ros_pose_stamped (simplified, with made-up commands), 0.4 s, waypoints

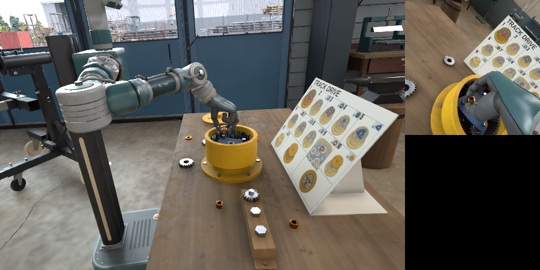R 464 -282 128, -1 3 -100, 99 11 -1, 12, tips 15 35 124, 24 60 125, 6 62 125, -10 43 56, -22 42 51. Base. Camera 305 -1056 453, 10 91 -40, 99 -13 -6
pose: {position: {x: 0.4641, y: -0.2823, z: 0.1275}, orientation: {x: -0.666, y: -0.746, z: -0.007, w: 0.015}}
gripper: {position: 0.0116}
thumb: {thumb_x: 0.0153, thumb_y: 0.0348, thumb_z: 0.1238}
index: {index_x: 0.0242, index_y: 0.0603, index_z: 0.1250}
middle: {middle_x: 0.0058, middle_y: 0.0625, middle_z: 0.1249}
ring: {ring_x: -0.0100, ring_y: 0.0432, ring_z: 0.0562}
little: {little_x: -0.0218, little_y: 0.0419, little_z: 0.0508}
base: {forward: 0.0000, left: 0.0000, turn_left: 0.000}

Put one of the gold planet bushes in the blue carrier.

pose: {position: {x: 0.4611, y: -0.2782, z: 0.1225}, orientation: {x: -0.666, y: -0.746, z: -0.013, w: 0.012}}
gripper: {position: 0.0000}
thumb: {thumb_x: 0.0163, thumb_y: 0.0477, thumb_z: 0.1198}
index: {index_x: 0.0228, index_y: 0.0546, index_z: 0.1231}
middle: {middle_x: 0.0060, middle_y: 0.0556, middle_z: 0.1224}
ring: {ring_x: -0.0103, ring_y: 0.0426, ring_z: 0.0560}
little: {little_x: -0.0215, little_y: 0.0419, little_z: 0.0507}
base: {forward: 0.0000, left: 0.0001, turn_left: 0.000}
